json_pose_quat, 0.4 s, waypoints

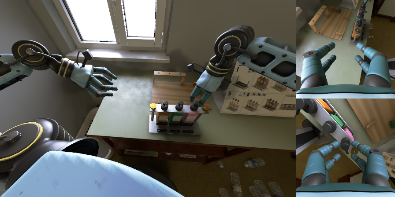R 454 -38 209, -1 0 -100, 95 -31 -1, 26, tips 18 -21 131, 19 21 131, -19 22 131, -19 -21 131. L 329 302 251, 48 -60 -64, -78 -62 1, 49, tips 18 33 131, 19 -32 131, -19 -33 131, -19 33 131. Base. Camera 121 35 534, 57 28 -77, 44 -90 0
{"right": {"position": [0.454, -0.038, 0.209], "rotation": [0.005, -0.808, -0.588, 0.005], "gripper": 0.026, "thumb": [0.018, -0.021, 0.131], "index": [0.019, 0.021, 0.131], "middle": [-0.019, 0.022, 0.131], "ring": [-0.019, -0.021, 0.131]}, "left": {"position": [0.329, 0.302, 0.251], "rotation": [0.187, 0.817, -0.391, 0.381], "gripper": 0.049, "thumb": [0.018, 0.033, 0.131], "index": [0.019, -0.032, 0.131], "middle": [-0.019, -0.033, 0.131], "ring": [-0.019, 0.033, 0.131]}, "base": [0.000, 0.000, 0.000]}

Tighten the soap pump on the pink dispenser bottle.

{"right": {"position": [0.455, -0.038, 0.167], "rotation": [0.004, -0.716, -0.698, 0.007], "thumb": [0.018, -0.021, 0.132], "middle": [-0.019, 0.022, 0.130], "ring": [-0.019, -0.021, 0.130]}, "left": {"position": [0.328, 0.302, 0.251], "gripper": 0.050, "thumb": [0.018, 0.033, 0.130], "index": [0.019, -0.034, 0.130], "middle": [-0.019, -0.034, 0.131]}, "base": [0.000, 0.000, 0.001]}
